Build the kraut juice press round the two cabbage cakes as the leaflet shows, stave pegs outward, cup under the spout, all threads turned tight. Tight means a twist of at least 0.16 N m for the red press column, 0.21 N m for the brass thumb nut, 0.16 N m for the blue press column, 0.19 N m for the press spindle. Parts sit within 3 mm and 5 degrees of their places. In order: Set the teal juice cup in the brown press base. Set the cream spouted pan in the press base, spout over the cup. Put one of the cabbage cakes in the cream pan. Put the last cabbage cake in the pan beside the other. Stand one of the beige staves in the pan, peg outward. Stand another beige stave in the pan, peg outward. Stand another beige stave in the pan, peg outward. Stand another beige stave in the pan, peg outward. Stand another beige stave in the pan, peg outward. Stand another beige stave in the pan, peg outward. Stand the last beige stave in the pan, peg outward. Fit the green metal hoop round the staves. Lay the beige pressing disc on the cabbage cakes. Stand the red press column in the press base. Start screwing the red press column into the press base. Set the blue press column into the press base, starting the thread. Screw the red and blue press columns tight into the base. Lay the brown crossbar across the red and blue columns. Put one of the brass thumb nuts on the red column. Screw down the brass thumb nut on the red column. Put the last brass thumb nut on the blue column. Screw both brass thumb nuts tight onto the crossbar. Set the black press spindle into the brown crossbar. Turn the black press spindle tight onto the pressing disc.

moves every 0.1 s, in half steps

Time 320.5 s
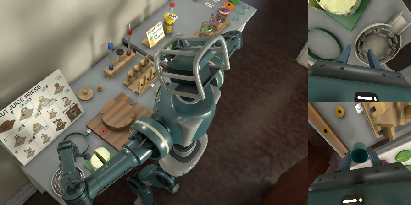C555 R562820532500600501443499582049e635743528 L440835378500600500476500403050e466743318

R445478401500538500500
R438492389500542500500
R436494388498544501500
R431494389498544501500
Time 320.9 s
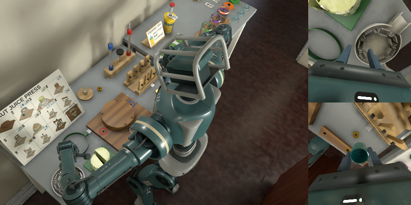C555 R551817509500600501469499595049e617741537 L440835378500600500476500403050e466742318

R430494388500546503500
R432494386500546503500e337500521
R436494386500544503500e335504502
R442494384498544501500e335512482
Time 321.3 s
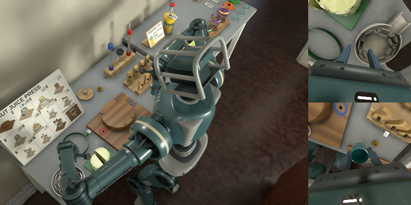C555 R537816486500600501500499600049e583741541 L440835378500600500476500403050e466743318

R444496380498546501500e338524462
R443494381498546501500e347522446
R439494383500546503500
R439496383500546503500
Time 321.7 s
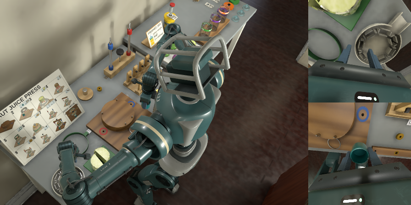C555 R527815464501600500529499596049e550746530 L440835378500600500476500403050e466743318

R440500385498544501500
R449516403498536501500
R461534427498528501500
R478558459498516501500
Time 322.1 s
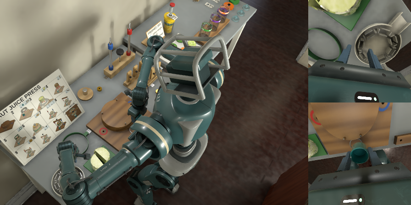C555 R515818440501600500557499582049e532753513 L440835378500600500476500403050e466743318

R491574484498508501500e493536480
R498566497
R500544500501500502500
R501520502
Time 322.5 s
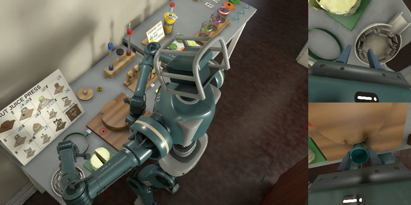C555 R513831438500600500560500580049e531760510 L440835378500600500476500403050e466743318

hold
hold
hold
R500502500 L502504499
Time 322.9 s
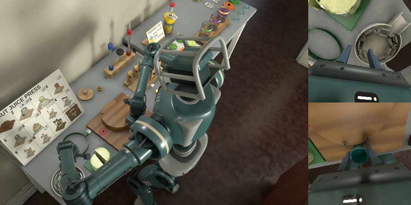C555 R514831438500600500559500580049e531760510 L440835378500600500476500403050e466743318

R500504497 L503510500
R504510495499500498500 L503522500
R504514495 L503532500
R503518498 L502536499
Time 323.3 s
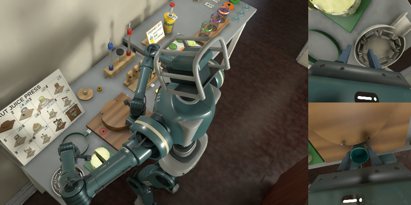C555 R514834437501600499559500580049e531761509 L441841378500600500476500403050e465743320

R503518498 L502534499
R502516499 L500524500
R500510500 L500514500
R500504500 L500506500
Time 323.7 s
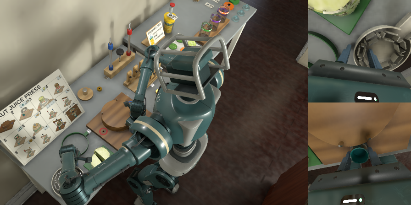C555 R514837437501600500559500580049e531763508 L441845378500600500476500403050e463744322

hold
hold
L500500500500500500472
hold
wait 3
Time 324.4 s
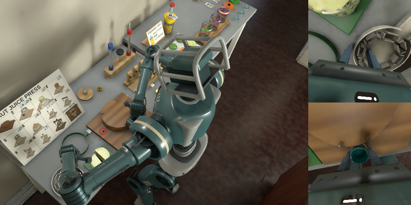C555 R514837437501600499559500580049e531763508 L441845378500600500476500403044e463744322

hold
hold
hold
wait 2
R500502500500500500515 L501482502
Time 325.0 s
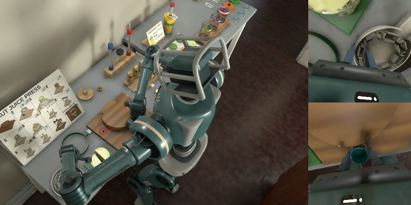C555 R514837437501600499559500580049e531763508 L441845378500600500476500403031e463744322

L502462503
L507428512
R500496500 L515404527
R500482500 L525406548
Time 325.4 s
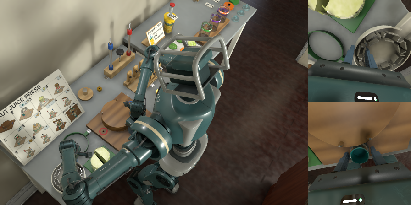C555 R514837437501600499559500580064e531763508 L442832380500600500476500403031e467743318

R501462502 L538424569
R507438517 L549452591
R516424535 L557474605
R527432567 L562484611
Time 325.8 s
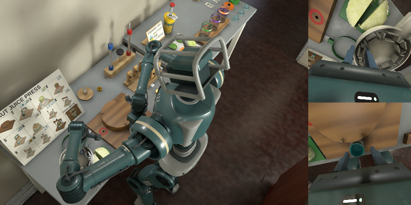C555 R516825440501600500559500580064e533757513 L452821398500600500477500403031e459741328

R537450594 L563486613
R540462612e598452589 L562486611
R540468619e616454584 L562488611
R538472623e630456573 L562486611
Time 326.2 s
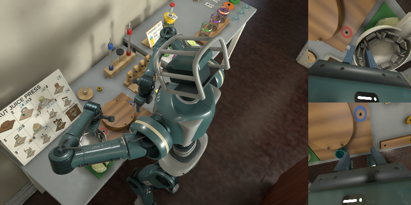C555 R523816462500600499559500580064e552747531 L465819422500600500476500403031e447740353

R538474623 L563486613
R541472624 L563488613
R544472621 L562492611e505500635
R550472619502500499500 L562494611e518500633
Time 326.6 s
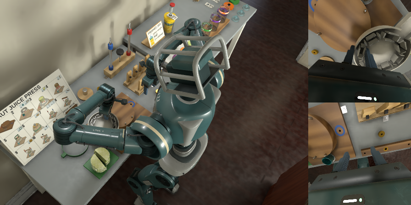C555 R532810488500600499559501580064e584740541 L479817446500600500477500403031e446741381

R557472615 L560496609e528502626
R569472608 L556504600
R579470601 L547508587
R587472588 L533512558
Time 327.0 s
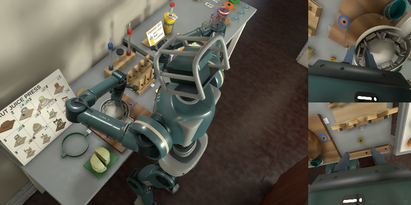C555 R545804512500600500559501580064e616739537 L491818467500600500476500403031e453743405

R588476572 L517512530
R568482549500500497500 L504508509
R547488530
R521494515
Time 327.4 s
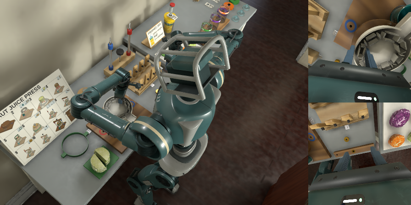C555 R559800523500600500559500580064e635742528 L493820472500600501476501403031e455744409

R508498504
hold
hold
L499500498
L500502500
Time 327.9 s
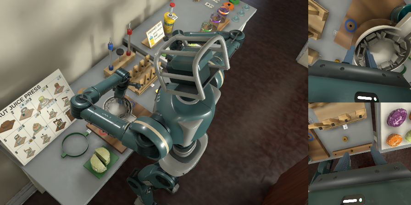C555 R560799524501600500559500580064e636742527 L493820471500600501476501403031e455744409

L502508499
L502512499497502500500
L500518500
L500520500
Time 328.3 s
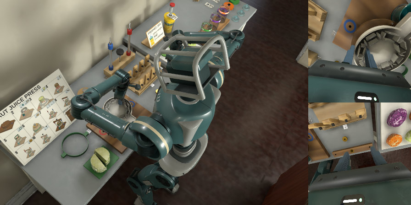C555 R560799524501600500559500580064e635742527 L493823471500600500475500403031e455746410

L500520497
L499516498498500501500
L500512500
L500506500
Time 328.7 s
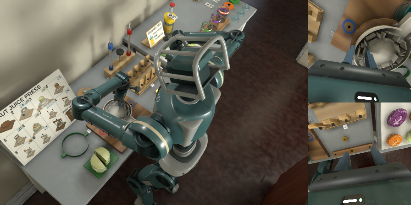C555 R560799524501600500559500580064e635742527 L493827471500600500475500403031e455748410

hold
hold
hold
L500500500500500500512
hold
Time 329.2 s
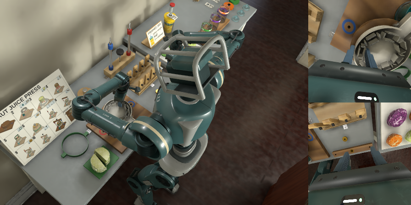C555 R560799524501600500559500580064e635742527 L493828472500600501475501403036e455749410

hold
hold
L500492497
L500476497
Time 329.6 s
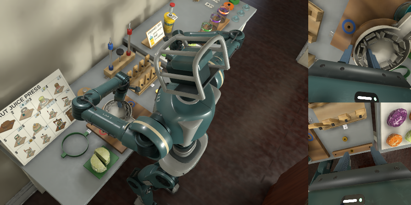C555 R560799524501600500559500580064e635742527 L493827471500600500475500403043e455748410

R500500500 L497460485500502500508
L490450463500508500500
L481458430500514500500
L472478401500518500500
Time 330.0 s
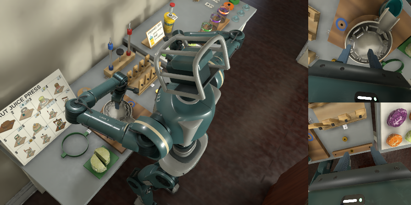C555 R560799524501600500559500580064e635742527 L490818461500600501469501405051e451743402

L467494380498522501500
L465500374498524501500
L465500374498524501500e481484370
L465502374497524500500e493484366
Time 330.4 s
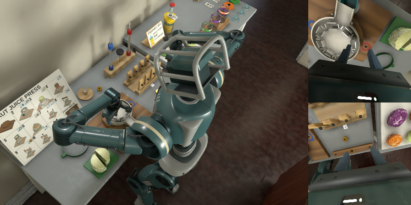C555 R560799524501600500559500580064e635742527 L483817438499600501455500411051e445740376

L465506374497524500500e508494358
L465514374500524500500e524500351
L465520374500524500500
L466524376497524500500
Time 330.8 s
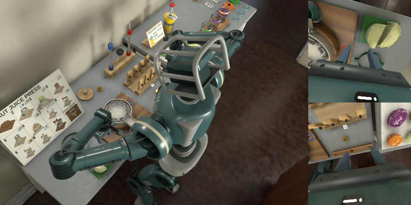C555 R560799524501600500559500580064e635742527 L475820408500600501438501422051e450739344

L467528380497524500500
L469530386498522501500
L474528407498518501500
L481522437498512501500
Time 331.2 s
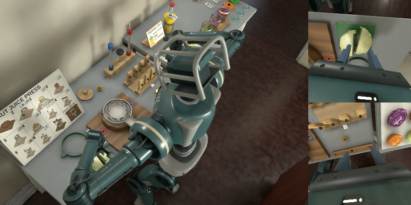C555 R560799524500600500559500580064e635742527 L469826386500600501427501432051e467743317

L488514467498506501500
hold
hold
L500500500
hold
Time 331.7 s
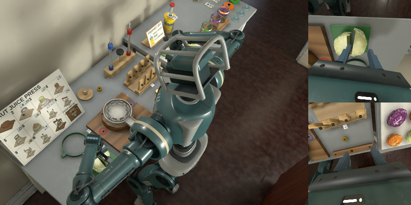C555 R560799524501600500559500580064e635742527 L468827384500600500426500433051e471743314

hold
L500504500
L499512498
L500524497
L500530497
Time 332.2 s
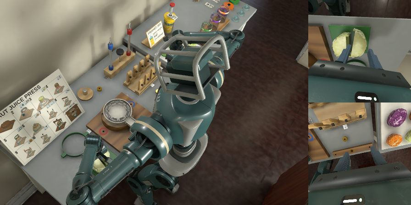C555 R560799524501600500559500580064e635742527 L468830383500600500426500433051e470743315

L499534498
L497528500
L500518500
L500508500
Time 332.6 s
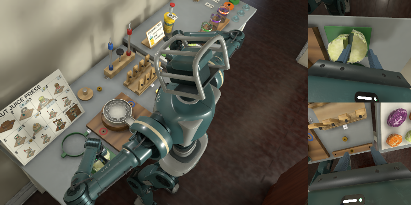C555 R560799524501600500559500580064e635742527 L468835383500600500426500433051e467744317

hold
hold
L500500500500500500484
hold
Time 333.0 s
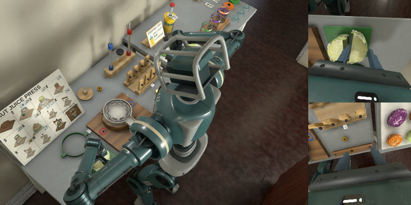C555 R560799524501600500559500580064e635742527 L468836383500600500426500433047e467744317

hold
hold
hold
L502502499500500500497
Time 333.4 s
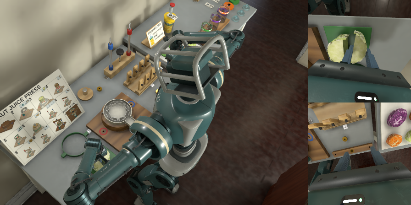C555 R560799524501600500559500580064e635742527 L468836383500600500426500433035e467744317

hold
hold
L500484500
L500464500
L500430503
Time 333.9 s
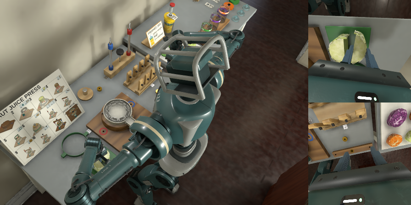C555 R560799524501600500559500580064e635742527 L468834383500600500426500433035e469744315

L497406510
L496410532500498500500
L501430559500496500500
L515452588500494500500
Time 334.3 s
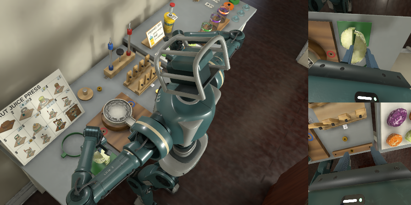C555 R560799524501600500559500580064e635742527 L468816388500600500427500432035e468742316

L531466606500492500500
L541472614499490498500
L542474615500490497500
L537480619502490499500
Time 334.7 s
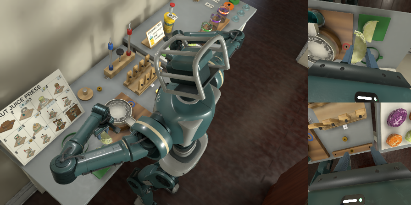C555 R560799524501600500559500580064e635742527 L475808413500600499432500427035e450737343

L534484621503490500500
L533490622500490500500
L530498619500490500500
L526508610502490499500
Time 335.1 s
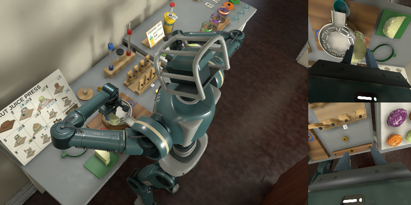C555 R560799524501600500559500580064e635742527 L482806438500600499437499422035e445736375

L522514591503492500500
L513520558
R500500500 L506520528
L500512510
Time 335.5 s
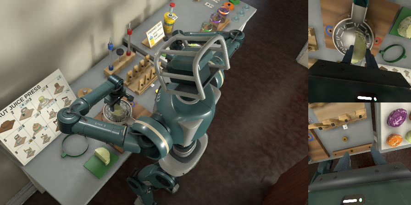C555 R560799524501600500559500581064e635742527 L486810452500600500440499420035e447739389

hold
hold
L499500498
hold
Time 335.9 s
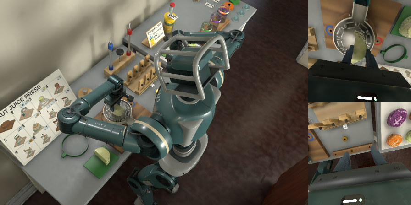C555 R560799524501600500559500580064e635742527 L486811452499600500440500420035e447740389

hold
L500500500
L500504500
L499508498
L497512500
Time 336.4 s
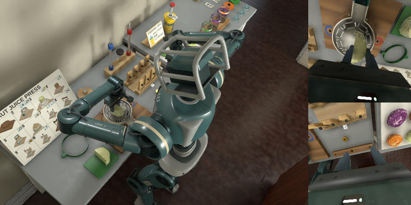C555 R560799524501600500559500580064e635742527 L486812452499600500440500420035e447740389

L497514500
L500512500
L499510498
L499508498
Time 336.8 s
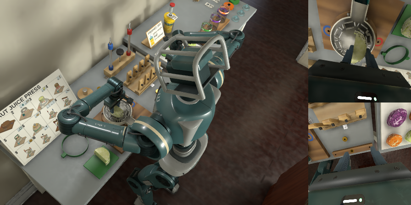C555 R560799524501600500559500580064e635742527 L485815452499600500440500420035e447742389

L499508498
L500510497
L500514497
L500516500
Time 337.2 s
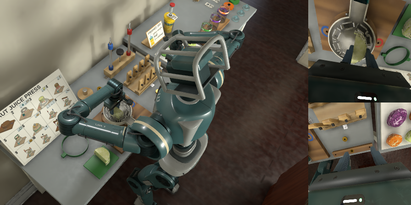C555 R560799524501600500559500580064e635742527 L485817451499600500440500420035e447743389

L498514501
L500508500
hold
L500500500
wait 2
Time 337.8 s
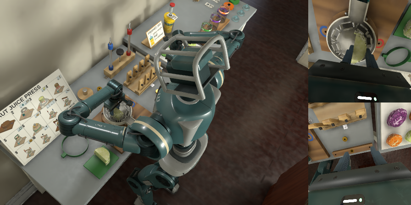C555 R560799524501600500559500580064e635742527 L485819451500600500440500420035e447744389

L500500500500500500515
hold
hold
hold
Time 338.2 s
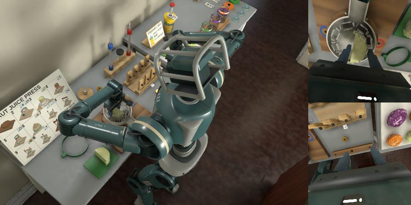C555 R560799524501600500559500580064e635742527 L485819451500600500440500420050e447744389

L500498500
L500486500
L501470494500500500514
L497458475
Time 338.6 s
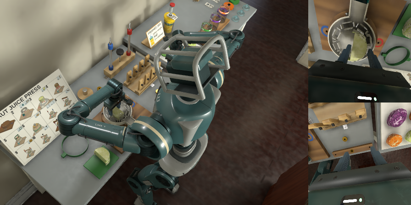C555 R560799524501600500559500580064e635742527 L485817451499600500440500420050e447743388

L492456452500502500500
L486470421
L483490399500504500500e492484392
L482514387
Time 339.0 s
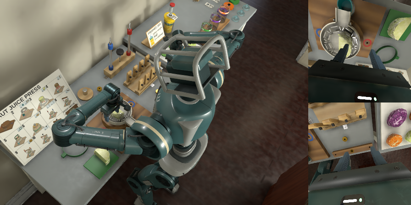C555 R560799524501600500559500580064e635742527 L482810436499600501439500421064e445739372

L482530387499504498500
L481544390
L481552393498504501500
L484554400498504501500
